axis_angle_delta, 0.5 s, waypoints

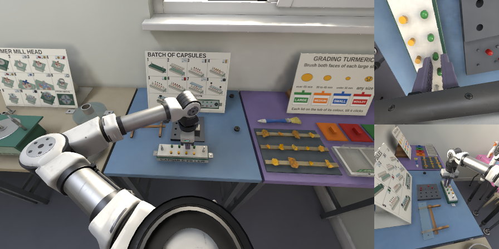R 610 18 60, 0 0 -100, 100 0 0, 15. Base. Camera 248 4 609, 65 3 -76, 5 -100 0

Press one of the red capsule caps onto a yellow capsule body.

position: 7.9 -1.9 2.3
